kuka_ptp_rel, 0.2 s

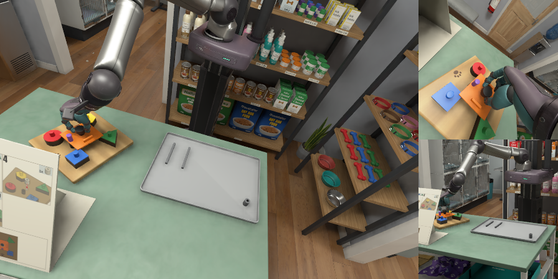R joints 33 77 46 63 88 -73 -61, 662 -215 78, 0 0 -100, 5 -100 0, 9, tips 5 30 125, 26 63 125, 7 45 69, -10 42 62, -22 40 55. Torso joints 830. Base. Camera 997 253 633, -69 -11 -72, -36 91 21

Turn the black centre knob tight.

PTP_REL {A1 0.03, A2 0.00, A3 -0.01, A4 0.05, A5 -0.02, A6 0.03, A7 0.04}
GRIP(0.0)
SET_thumb({thumb_x 3.3, thumb_y -0.4, thumb_z -0.9})
SET_index({index_x -4.3, index_y 0.3, index_z 0.2})
